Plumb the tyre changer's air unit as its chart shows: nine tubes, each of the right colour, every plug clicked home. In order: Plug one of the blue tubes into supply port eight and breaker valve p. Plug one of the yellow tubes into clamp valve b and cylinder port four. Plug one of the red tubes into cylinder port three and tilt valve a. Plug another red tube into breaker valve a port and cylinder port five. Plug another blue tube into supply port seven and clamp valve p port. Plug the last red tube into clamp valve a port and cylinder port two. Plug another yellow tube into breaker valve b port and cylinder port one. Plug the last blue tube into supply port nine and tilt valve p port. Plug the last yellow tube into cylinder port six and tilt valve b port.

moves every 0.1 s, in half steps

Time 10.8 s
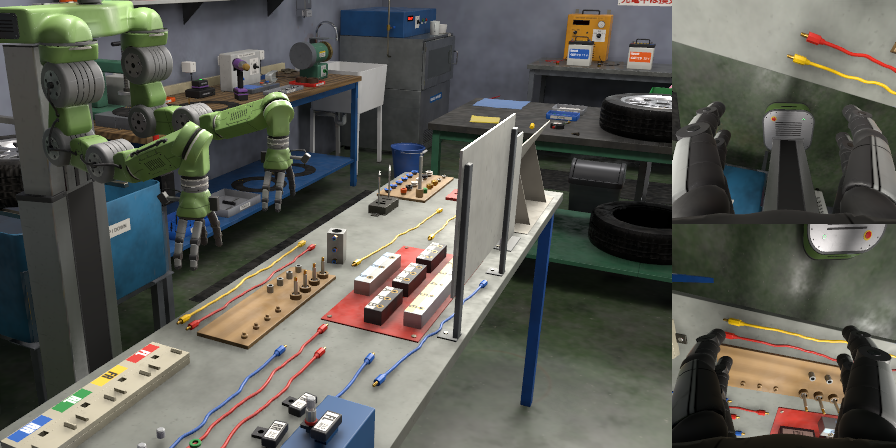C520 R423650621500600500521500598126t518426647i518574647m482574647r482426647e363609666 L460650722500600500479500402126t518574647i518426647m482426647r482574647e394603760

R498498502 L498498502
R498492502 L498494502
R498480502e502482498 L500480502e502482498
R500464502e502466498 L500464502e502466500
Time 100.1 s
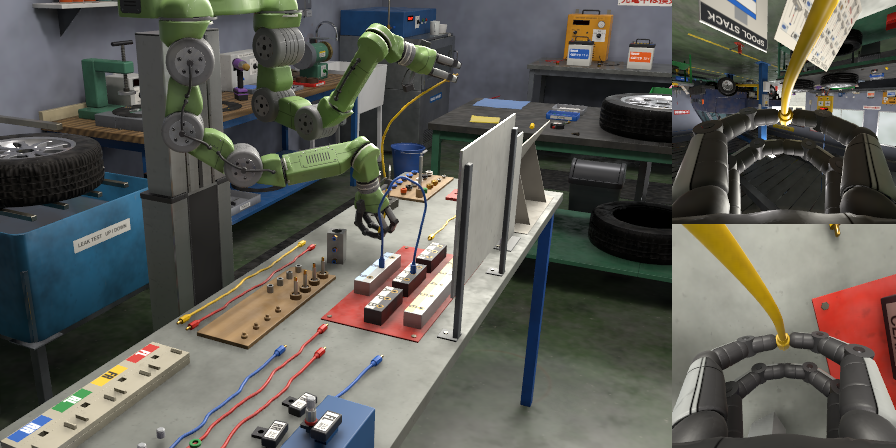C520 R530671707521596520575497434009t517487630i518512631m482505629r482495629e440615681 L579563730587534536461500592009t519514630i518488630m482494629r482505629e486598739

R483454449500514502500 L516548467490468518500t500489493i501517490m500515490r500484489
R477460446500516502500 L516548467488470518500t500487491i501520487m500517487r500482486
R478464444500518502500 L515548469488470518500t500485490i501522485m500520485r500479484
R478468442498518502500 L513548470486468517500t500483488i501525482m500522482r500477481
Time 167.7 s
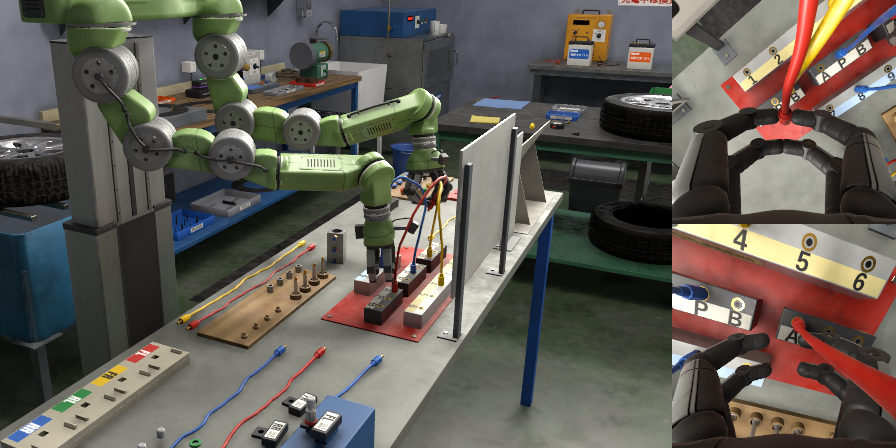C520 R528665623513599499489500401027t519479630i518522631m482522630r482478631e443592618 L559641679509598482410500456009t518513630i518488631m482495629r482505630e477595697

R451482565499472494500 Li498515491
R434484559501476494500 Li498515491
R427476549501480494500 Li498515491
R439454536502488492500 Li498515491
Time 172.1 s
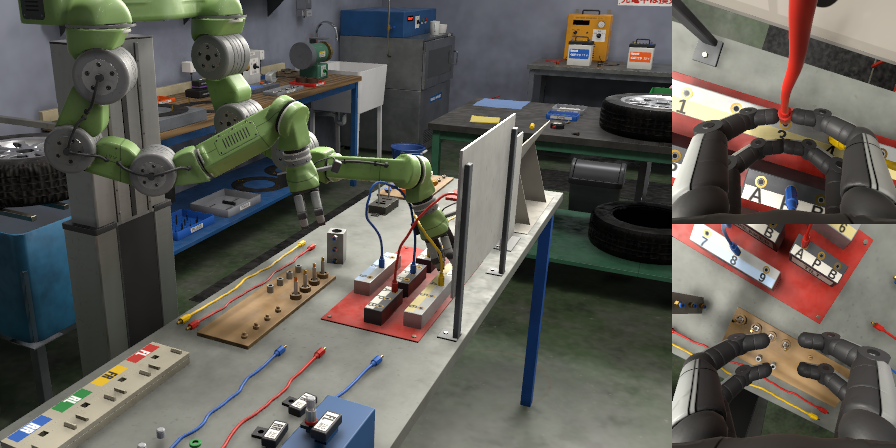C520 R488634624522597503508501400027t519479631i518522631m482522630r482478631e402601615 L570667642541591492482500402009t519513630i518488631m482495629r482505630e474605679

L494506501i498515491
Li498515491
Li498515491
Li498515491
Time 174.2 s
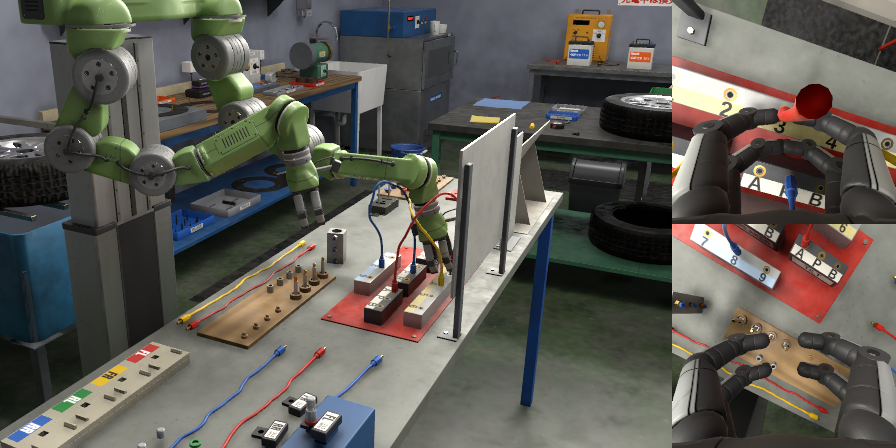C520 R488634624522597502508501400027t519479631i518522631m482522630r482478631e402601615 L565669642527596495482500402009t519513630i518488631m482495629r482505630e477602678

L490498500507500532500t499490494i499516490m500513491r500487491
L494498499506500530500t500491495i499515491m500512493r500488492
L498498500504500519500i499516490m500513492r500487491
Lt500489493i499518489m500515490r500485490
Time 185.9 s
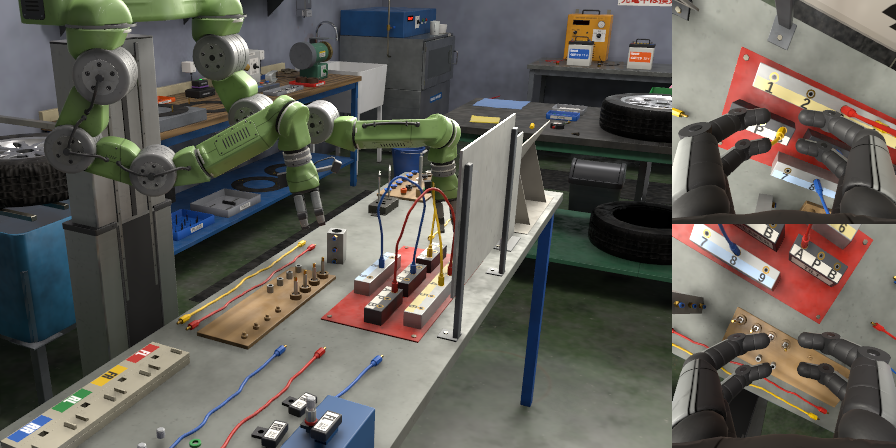C520 R488634624522597503508501400027t519479631i518522631m482522630r482478631e402601615 L571653668513599502493503400027t518522630i518479631m482479631r482521631e487588686

L498498500500496498500
L497506495498490498500
L498514491498482498500
L500520490498476498500
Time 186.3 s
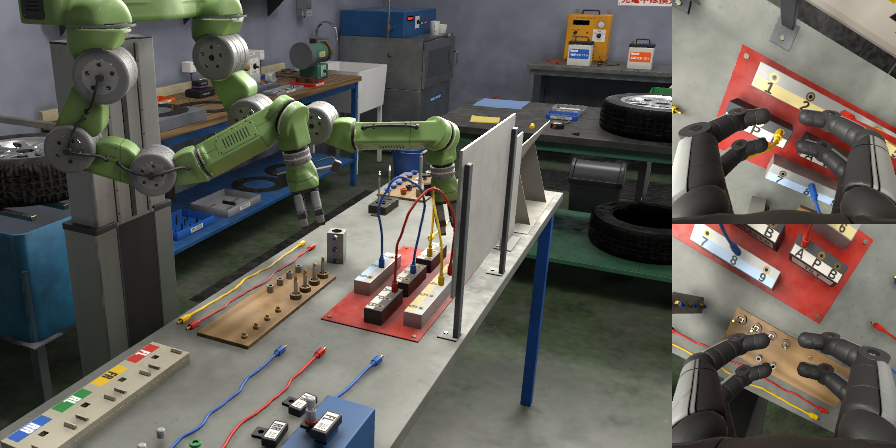C520 R488634624522597503508501400027t519479631i518522631m482522630r482478631e402601615 L571654667515599502501502400027t518522630i518479631m482474631r482521631e487588685

L501522488498474498500m500499500
L503520488499474496500m500502499
L505516489499474496500m500504499
L504514491499472496500m500505499
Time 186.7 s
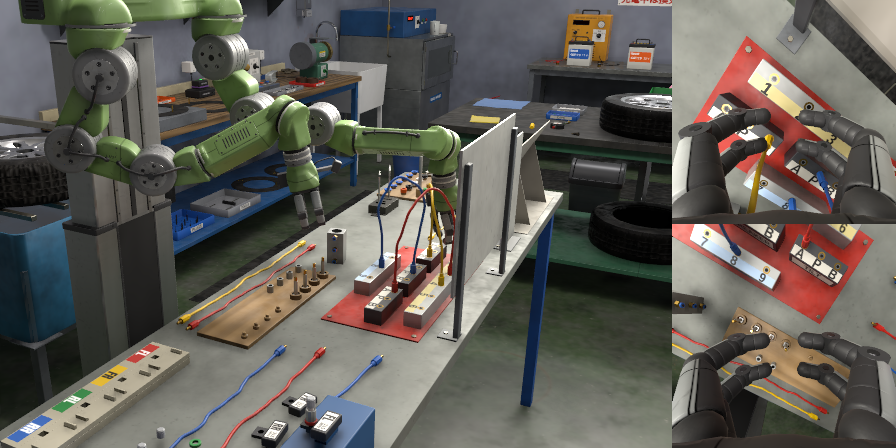C520 R488634624522597503508501400027t519479631i518522631m482522630r482478631e402601615 L572659665516599504518501402027t518522630i518479631m482474631r482521631e488588683

L504512493501472496500
L503510495501474496500m500502500
L503508497501478496500
L503504497500484498500
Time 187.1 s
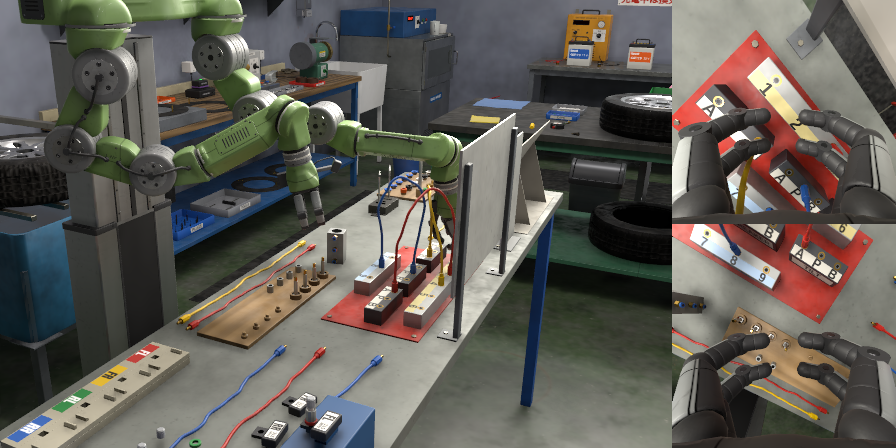C520 R488634624522597502508501400027t519479631i518522631m482522630r482478631e402601615 L574662664517598508537501407027t518522630i518479631m482478630r482521631e490588681

L500500498
hold
hold
hold
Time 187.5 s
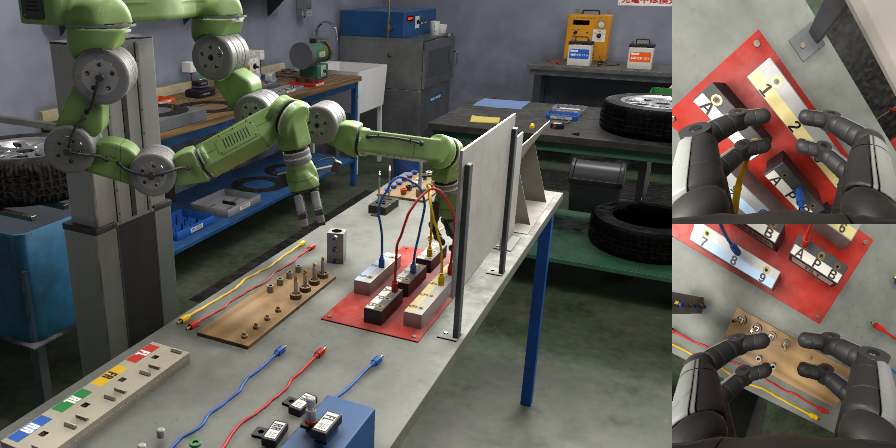C520 R488634624522597503508501400027t519479631i518522631m482522630r482478631e402601615 L575662664517598509542501409027t518522630i518479631m482478630r482521631e491587681

hold
hold
hold
hold
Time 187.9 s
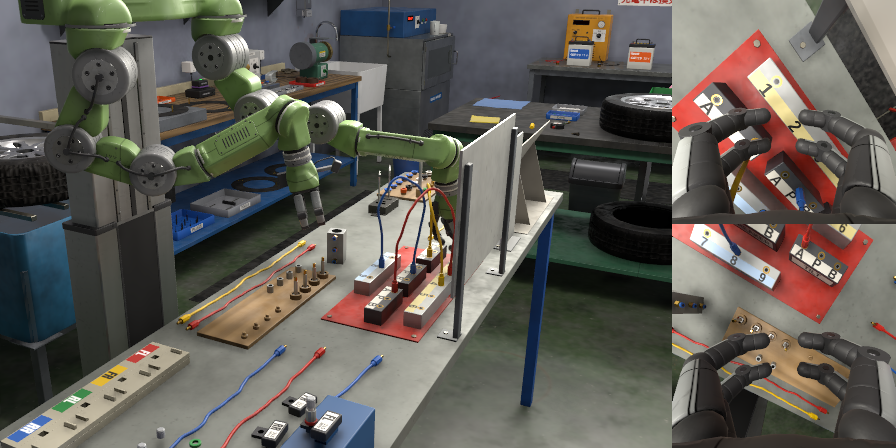C520 R488634624522597503508501400027t519479631i518522631m482522630r482478631e402601615 L575662664517598509542501409027t518522630i518479631m482478630r482521631e491587681

B500503500
B501513500
B503527500
B504538501
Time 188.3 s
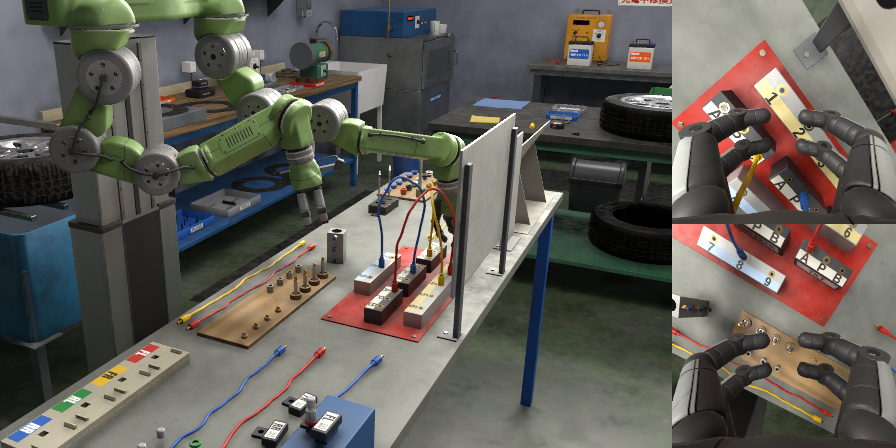C520 R491634629523597503508502400027t519479631i518522631m482522630r482478631e405601620 L577661668518598509542501409027t518522630i518479631m482478630r482521631e494587686

B504541501
B503536501
B502524501
hold
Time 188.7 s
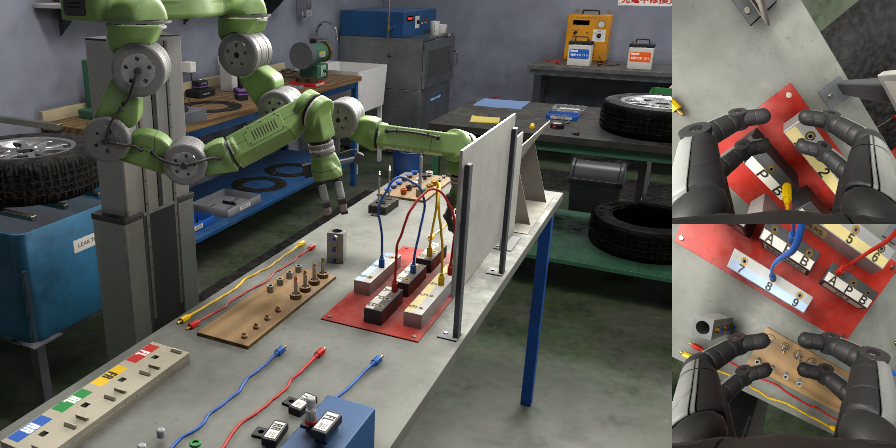C520 R501634645522598502508500400027t519479631i518522631m482522630r482478631e413601633 L587663684516598508542500409027t518522630i518479631m482478630r482521631e502587699

hold
hold
hold
hold
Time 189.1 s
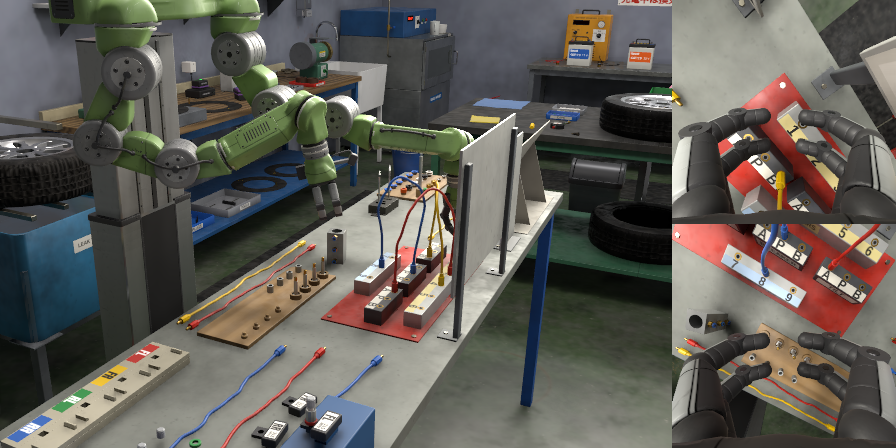C520 R498634640523597503508501400027t519479631i518522631m482522630r482478631e413601632 L584661679517598509542501409027t518522630i518479631m482478630r482521631e501587698

hold
hold
hold
hold
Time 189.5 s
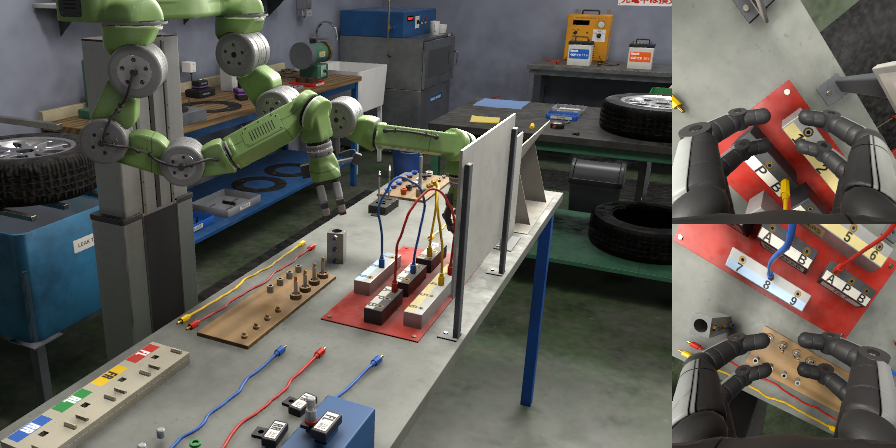C520 R500634643522598502508500400027t519479631i518522631m482522630r482478631e413601633 L586663682517598508542500409027t518522630i518479631m482478630r482521631e502587699

hold
R491500494 L487494501500508502500e497508505
R490502498500498500500 L483494513497516505500e491518512
R486504497500494500500e492514498 L475492521496526509500e488522518
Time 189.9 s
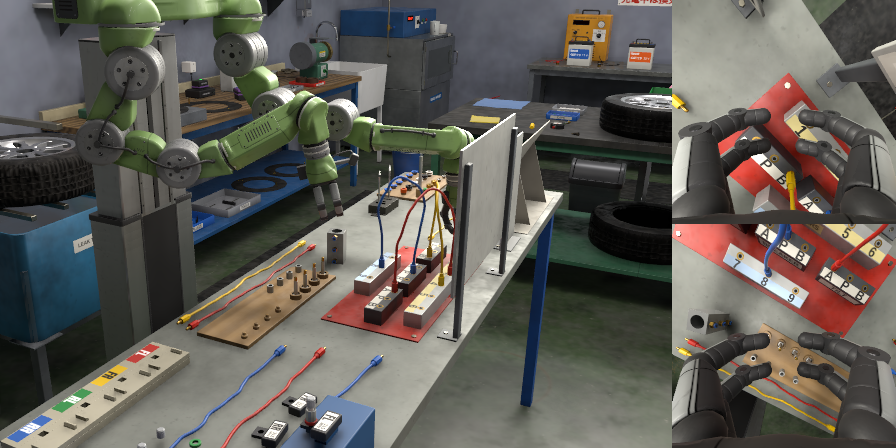C520 R498635641522597503509501400027t519479631i518522631m482522630r482478631e412601632 L583661682515599506535500406027t518522630i518479631m482478630r482521631e500589700

R480504496500494500500e488518497 L468488526495532511500
R479506493500494498500 L464486525497536514500
R477506491500494498500 L464486523499536514500
R478506487500494500500 L464488523499536514500
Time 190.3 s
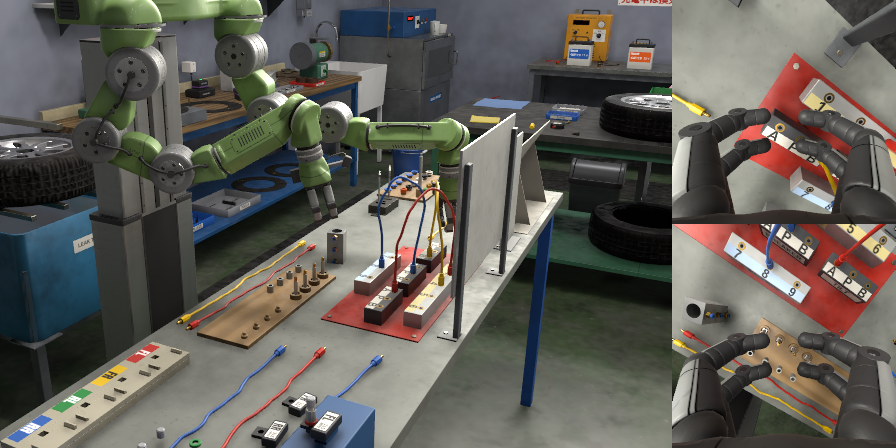C520 R494636640523597504514501401027t519479631i518522631m482522630r482478631e409604632 L576659688507600501509501400027t518522630i518479631m482478630r482521631e496592704

R478506487500494500500 L464488523498536516500
R480506489500494500500 L466488523500536516500
R479508493498494500500 L468486526503536515500
R479508493498494500500 L468486524503536515500
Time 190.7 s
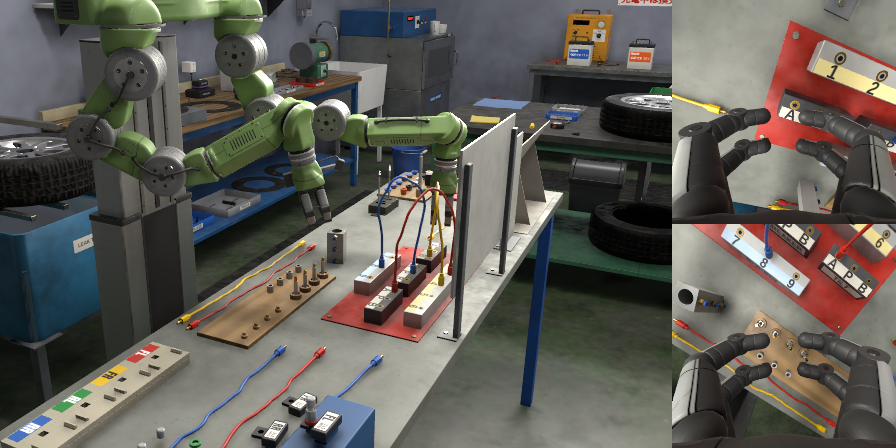C520 R491637638523597505518500402027t519479631i518522631m482522630r482478631e404606631 L570657692498600501486501401027t518522630i518479631m482478630r482521631e495591707

R477506491500494498500 L467488521503536515500
R478506489 L467488521505536515500
R478508489500496500500 L465488519505534513500
R479508491500494500500 L465488517507534514500
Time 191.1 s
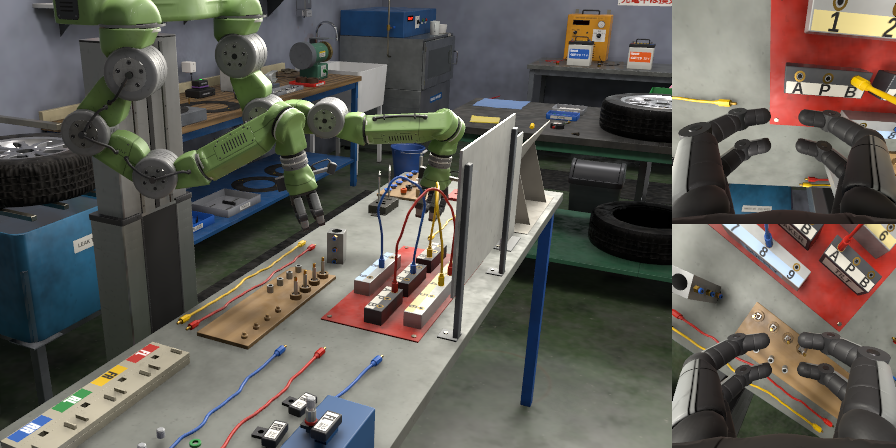C520 R487639636524597506521500402027t519479631i518522631m482522630r482478631e400607631 L563655697489599506460501408027t518522630i518479631m482478630r482521631e494590708

R479508491500494500500 L466490515507536514500
R480506489500494500500 L468490515509536514500
R479508491500494500500 L466492515509536514500
R479508491500494498500 L467490511511534513500
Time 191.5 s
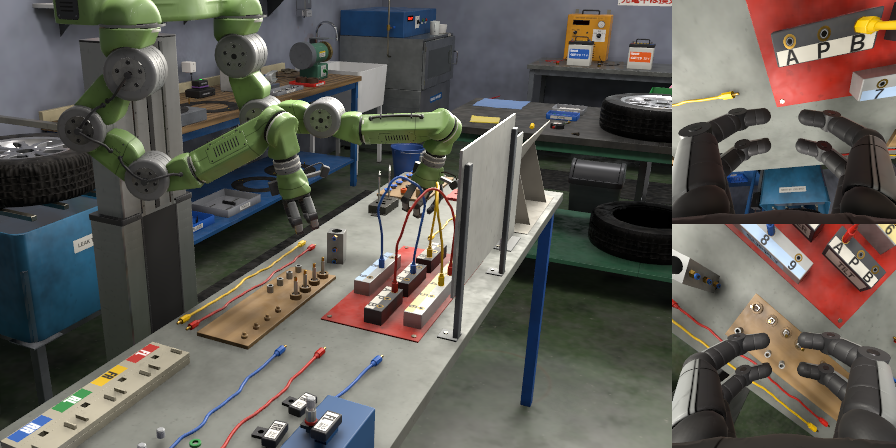C520 R483641634524597507526500403027t519479631i518522631m482522630r482478631e396608630 L556653701482597515437501422027t518522630i518479631m482478630r482521631e492589707

R479508491 L465492511511534513500
R480508489500496500500 L467490509512534511500
R479508491500494500500 L466492507514536511500
R479510491500494500500 L466492505514536509500
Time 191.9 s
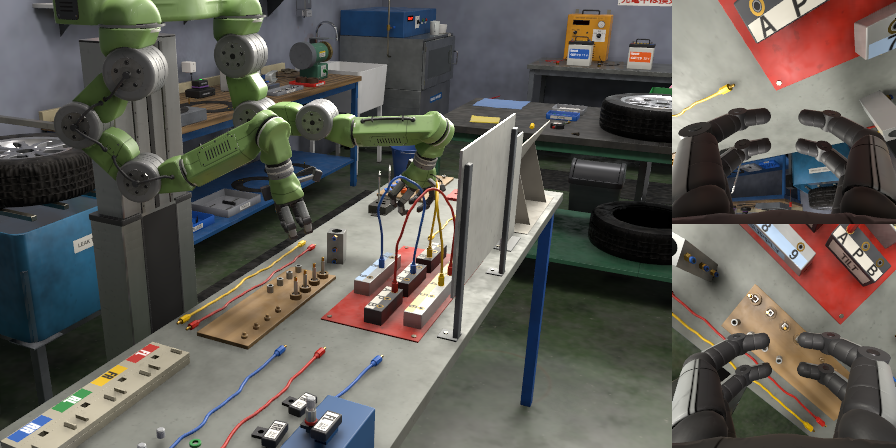C520 R478643632524597508530500405027t519479631i518522631m482522630r482478631e391609630 L548651703480593531417501444027t518522630i518479631m482478630r482521631e487590705

R480508489500494498500 L464494504514534509500
R480508489 L464494504516534510500
R481508492500496500500 L465494502517534508500
R481510492500496500500 L464494498517534506500e463508492
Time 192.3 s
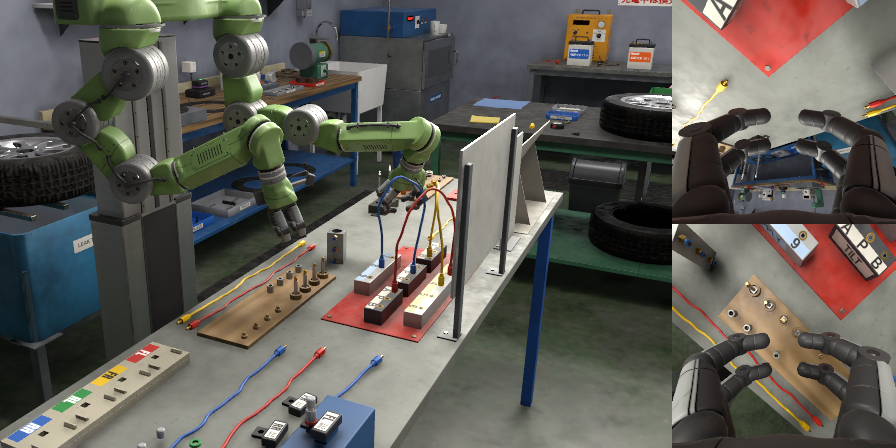C520 R475645630524597509533501406027t519479631i518522631m482522630r482478631e387610631 L541650704485588546406501467027t518522630i518479631m482478630r482521631e480593703

R481510492500494500500e485506503 L464496498517534506500e459500493
R479510491e485508503 L464496496517534506500e458502495
R479510491500496498500e483508504 L462498496518532504500e456514496
R481508492500496498500 L462496494520532502500
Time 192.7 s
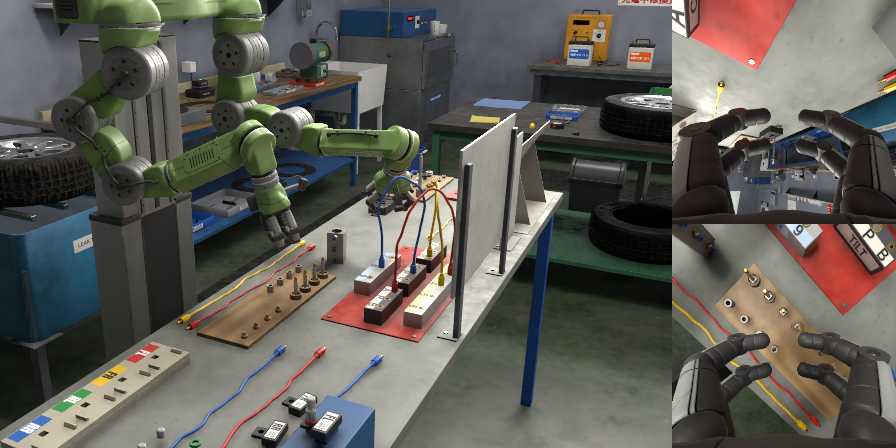C520 R471647628525596510537500407027t519479631i518522631m482522630r482478631e383611632 L534649703496580559400501492027t518522630i518479631m482478630r482521631e470595702

R481510492500496500500 L461498493520534500500
R481510492500496500500 L461498491518534500500
R481510492500494498500 L461498491518534500500
R481510492 L461498491519532498500
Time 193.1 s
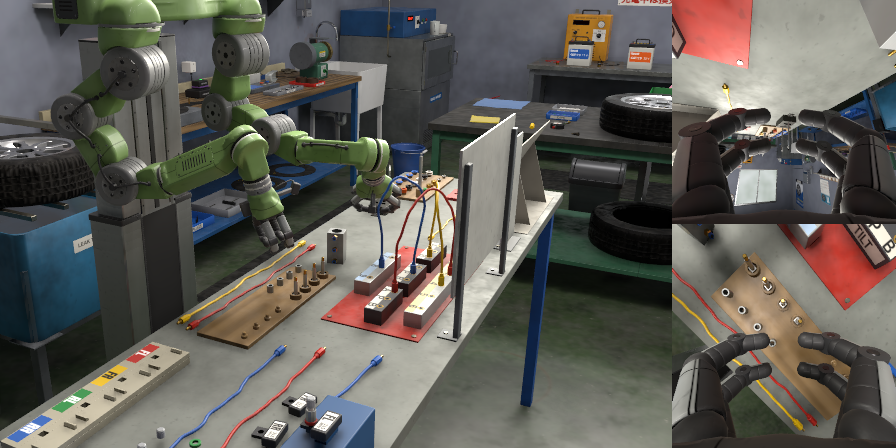C520 R467650626525596511540500408027t519479631i518522631m482522630r482478631e380612633 L527648701513572569402500518027t518522630i518479631m482478630r482521631e458600704

R481512492500496500500 L461498491519532496500
R483510492500496500500 L461498491517534496500
R483510492500496500500 L463498492518532494500
R485508495 L468500495513526495500
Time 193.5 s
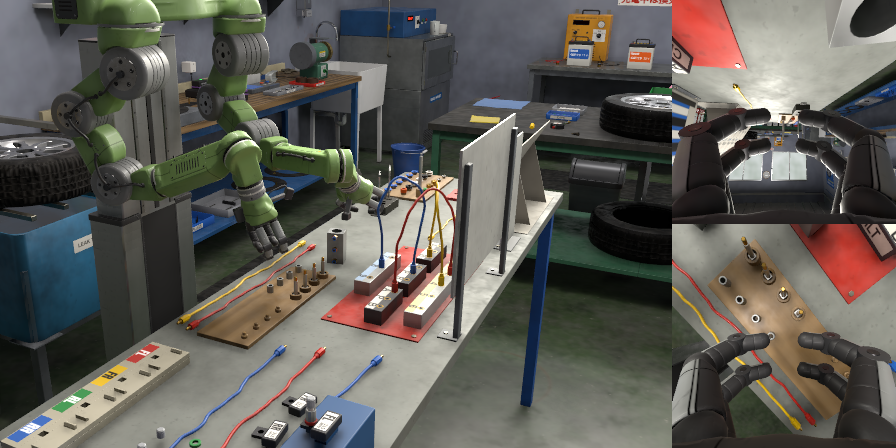C520 R464652624525596512542501409027t519479631i518522631m482522630r482478631e377613634 L519647699532561572409501541027t518522630i518479631m482478630r482521631e447604709

R489506495498498500500 L476500497509518496500
Re495512503 L488500499507510497500
L496500499
hold
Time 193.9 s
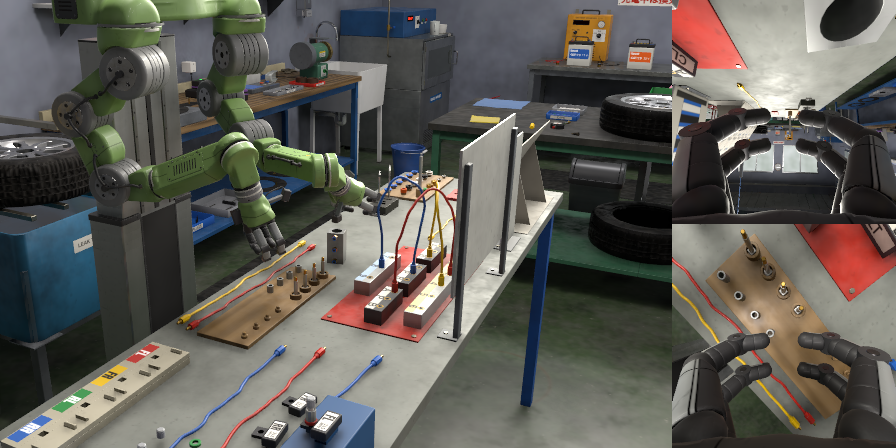C520 R463653623525596512543500410027t519479631i518522631m482522630r482478631e376613635 L517647699538558572412500547027t518522630i518479631m482478630r482521631e443605712

hold
hold
hold
L497500503
R499500504
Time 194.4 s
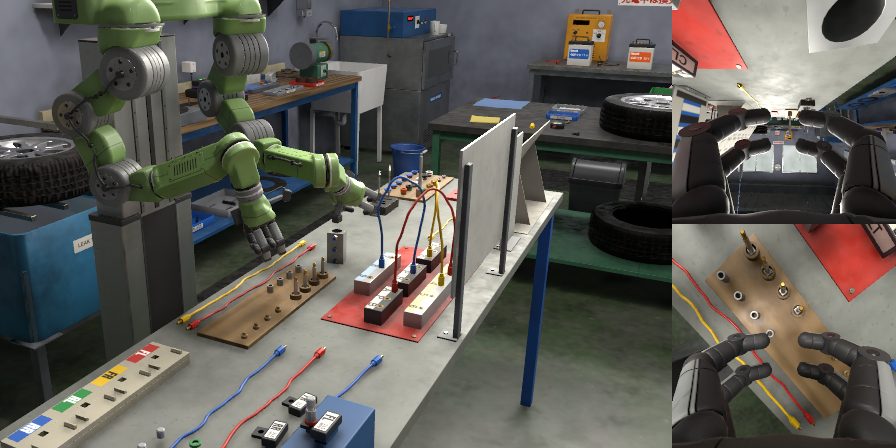C520 R463653623525596512543500410027t519479631i518522631m482522630r482478631e376613635 L517647699538558572411500547027t518522630i518479631m482478630r482521631e443605712

L500500502
hold
hold
hold
B500499500
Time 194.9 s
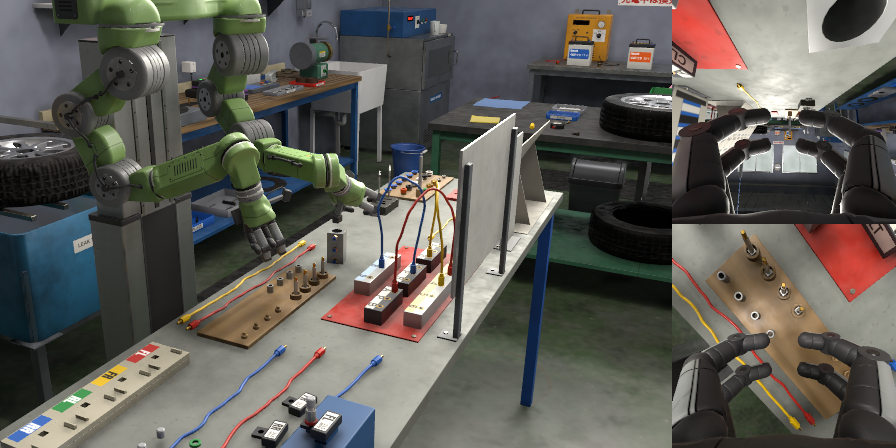C520 R463653623525596512543500410027t519479631i518522631m482522630r482478631e376613635 L517648699538558572411500546027t518522630i518479631m482478630r482521631e443605712

B501494500
B503487500
B505480500
L497498493500500500500 B506473500
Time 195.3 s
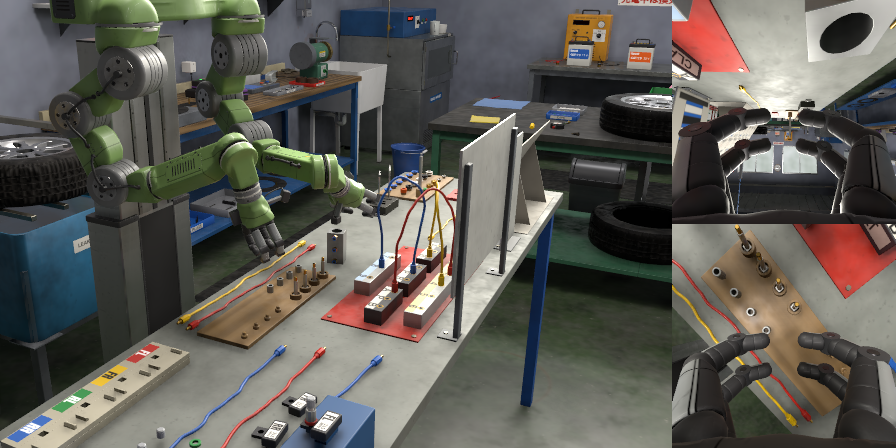C520 R462652620525596511543499410027t519479631i518522631m482522630r482478631e375613630 L516648695538559572411500546027t518522630i518479631m482478630r482521631e442605707

B507467500
L497498495 B508461500
B509455500
B510450500
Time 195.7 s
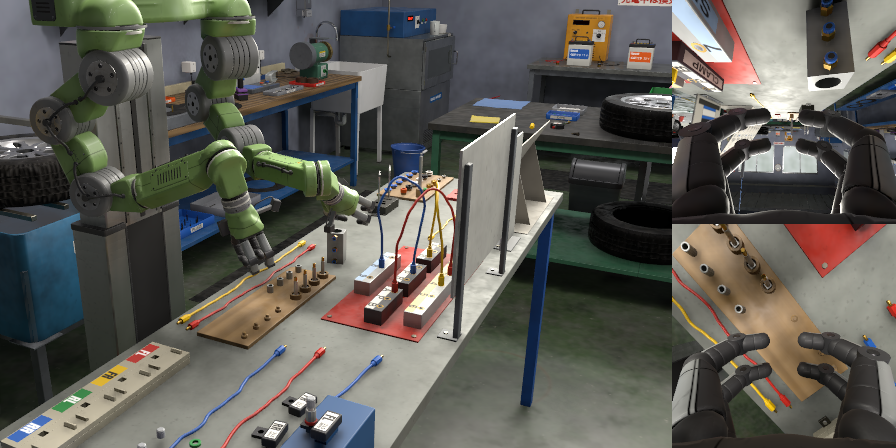C520 R458653605525596512543500410027t519479631i518522631m482522630r482478631e370613614 L513648681538559572411500547027t518522630i518479631m482478630r482521631e437605691

B512446500
B513442500
B513439500
B513436500
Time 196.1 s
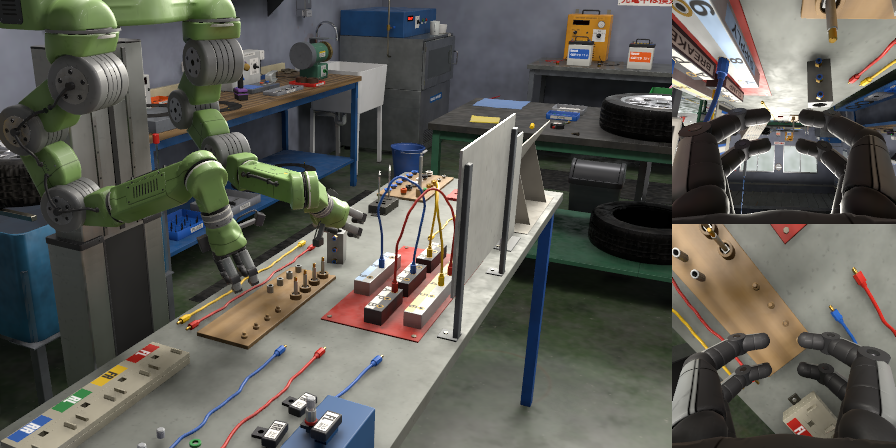C520 R452653579525596512543500410027t519479631i518522631m482522630r482478631e364613590 L506648655538559572411500546027t518522630i518479631m482478630r482521631e431605667

B514434500
B514434500
B514434500
B514434500
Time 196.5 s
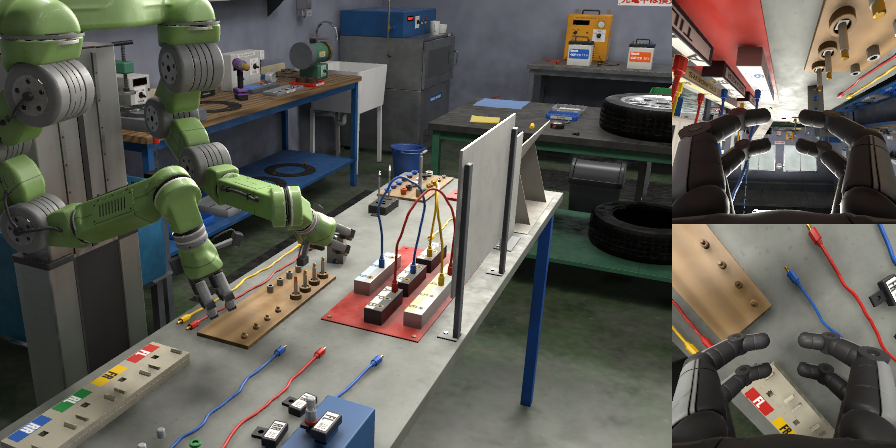C520 R445653554525596512543500410027t519479631i518522631m482522630r482478631e357613562 L499648630538559572411500546027t518522630i518479631m482478630r482521631e424605639

R500498502 B513435500
B513437500
B513439500
B512442499
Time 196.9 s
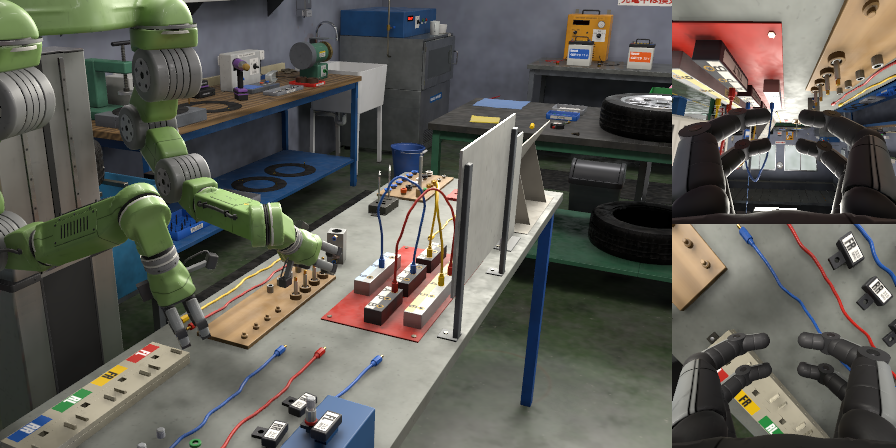C520 R437653524525596512543500410027t519479631i518522631m482522630r482478631e350613535 L491648599538559572411500546027t518522630i518479631m482478630r482521631e417605612

B511447499
B510452500
B509457500
B508462500
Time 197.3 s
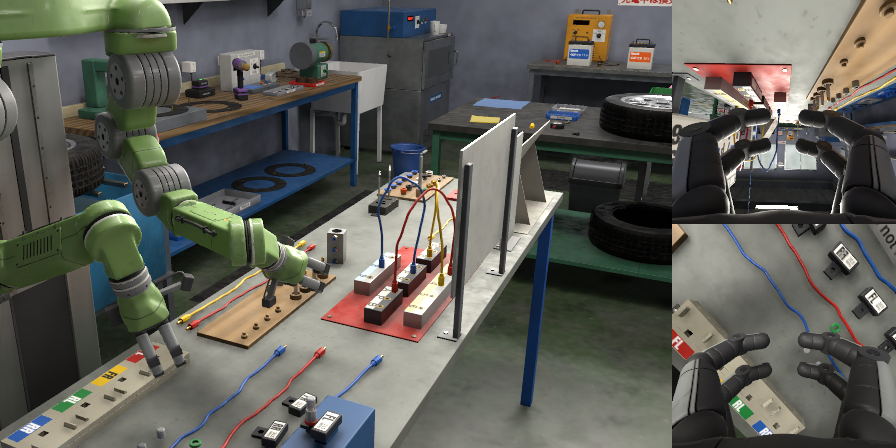C520 R431653502525596512543500410027t519479631i518522631m482522630r482478631e344613514 L486648578538558572412500547027t518522630i518479631m482478630r482521631e411605591

B507469500
B505475500
B504482500
B503488500
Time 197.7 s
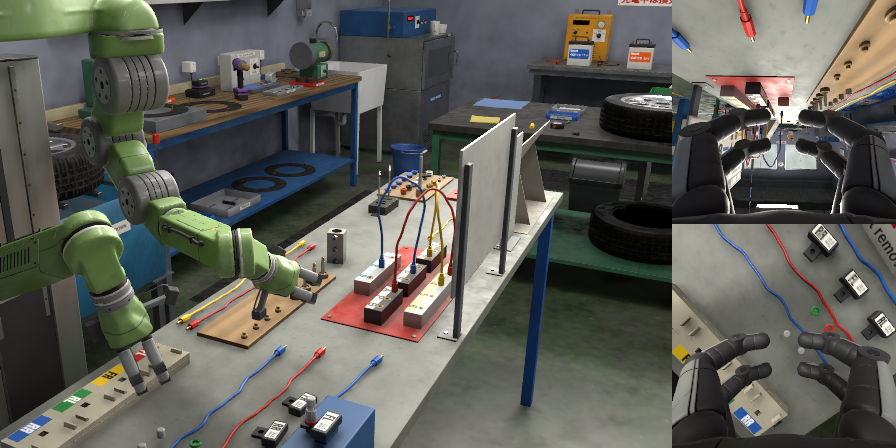C520 R429653492525596512543500410027t519479631i518522631m482522630r482478631e341613503 L483648568538558572412500547027t518522630i518479631m482478630r482521631e408605580

hold
hold
hold
L512516501
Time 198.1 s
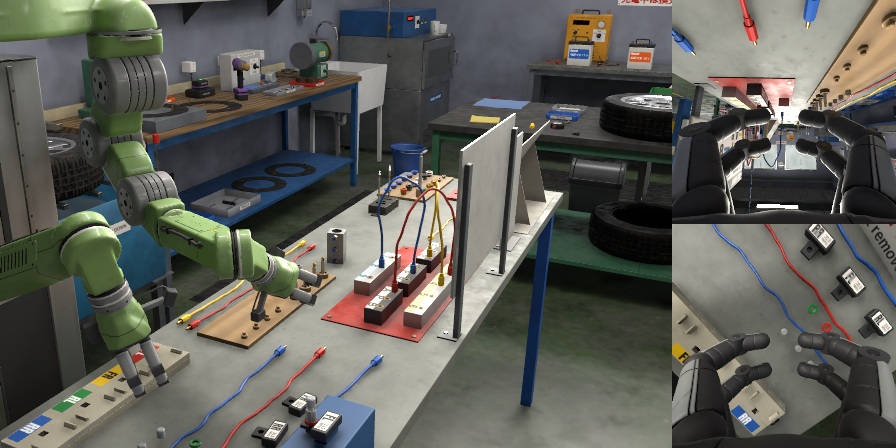C520 R428653491525596512543500410027t519479631i518522631m482522630r482478631e341613502 L483648566538559572412500547027t518522630i518479631m482478630r482521631e408605579

L526536495498498502500
L539558490498496502500
L550570489496496501500
L545564492496496501500
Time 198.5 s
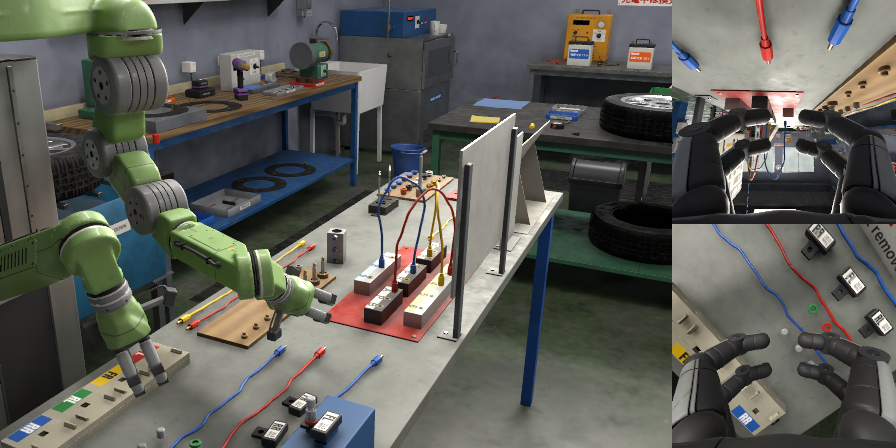C520 R428653490525596512543500410027t519479631i518522631m482522630r482478631e341613502 L490659565535560572410500544027t518522630i518479631m482478630r482521631e415609573

L534546495496498501500
L517524498
hold
hold
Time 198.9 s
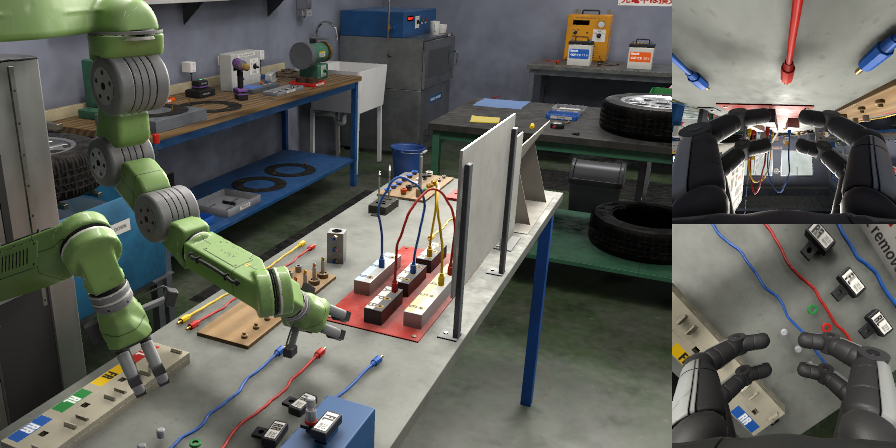C520 R429653490525596512543500410027t519479631i518522631m482522630r482478631e341613502 L495665564533561572410500543027t518522630i518479631m482478630r482521631e419610570

hold
hold
hold
L498500500
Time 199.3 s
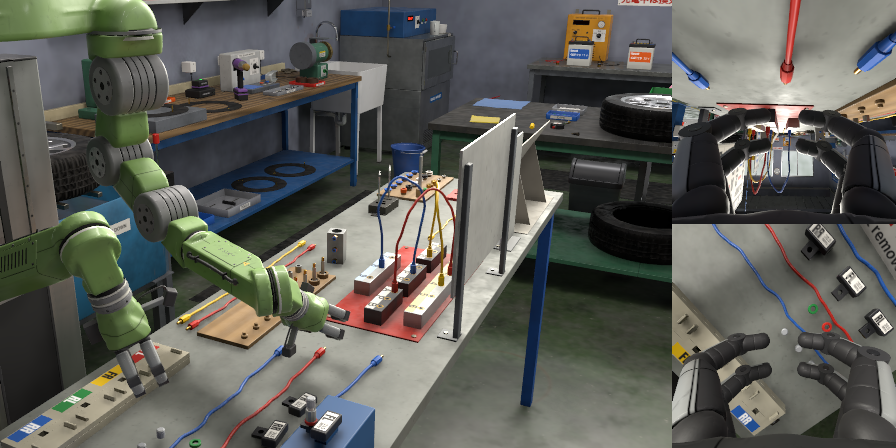C520 R428653490525596512543500410027t519479631i518522631m482522630r482478631e341613502 L495665564534562571410500543027t518522630i518479631m482478630r482521631e419610570

L498500498
hold
hold
hold
